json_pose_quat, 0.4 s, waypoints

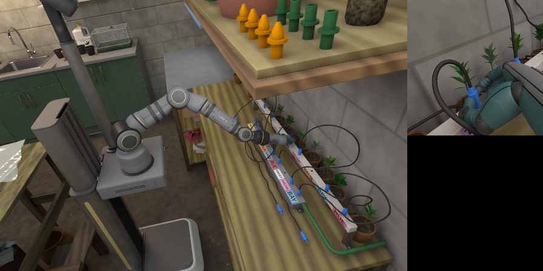R 741 -48 102, 78 42 -47, 51 -86 9, 0, tips 19 30 89, 16 49 93, 6 38 53. Base. Camera 316 -849 814, 5 80 -60, 98 -16 -13
{"arm": {"position": [0.741, -0.048, 0.102], "rotation": [0.099, -0.819, -0.249, -0.507], "gripper": 0.000, "thumb": [0.019, 0.030, 0.089], "index": [0.016, 0.049, 0.093], "middle": [0.006, 0.038, 0.053]}, "base": [0.000, 0.000, 0.000]}

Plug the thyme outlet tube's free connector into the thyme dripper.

{"arm": {"position": [0.738, -0.053, 0.100], "rotation": [0.100, -0.823, -0.246, -0.502], "thumb": [0.015, 0.026, 0.090], "index": [0.015, 0.052, 0.091], "middle": [0.006, 0.036, 0.060]}}
